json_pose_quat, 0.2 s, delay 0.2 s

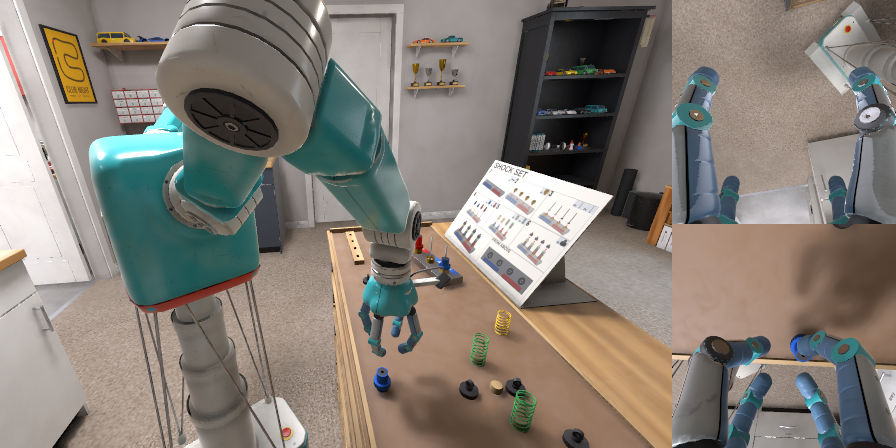R 207 -485 949, 0 0 -100, -96 -28 0, 35, tips 0 -24 123, 24 0 123, 0 24 123, -25 0 123. L 368 329 1179, -1 0 -100, 0 -100 0, 126, tips 0 73 123, 73 0 123, 0 -73 123, -73 0 123. Base. Camera -102 -763 1327, 55 74 -37, 79 -61 -4
{"right": {"position": [0.207, -0.485, 0.949], "rotation": [0.000, 0.800, -0.600, 0.002], "gripper": 0.035, "thumb": [0.000, -0.024, 0.123], "index": [0.024, 0.000, 0.123], "middle": [0.000, 0.024, 0.123], "ring": [-0.025, 0.000, 0.123]}, "left": {"position": [0.368, 0.329, 1.179], "rotation": [0.001, 1.000, 0.000, -0.007], "gripper": 0.126, "thumb": [0.000, 0.073, 0.123], "index": [0.073, 0.000, 0.123], "middle": [0.000, -0.073, 0.123], "ring": [-0.073, 0.000, 0.123]}, "base": [0.000, 0.000, 0.000]}

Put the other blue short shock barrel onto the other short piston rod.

{"right": {"position": [0.181, -0.496, 0.937], "rotation": [0.001, 0.844, -0.536, -0.002], "ring": [-0.024, 0.000, 0.122]}}
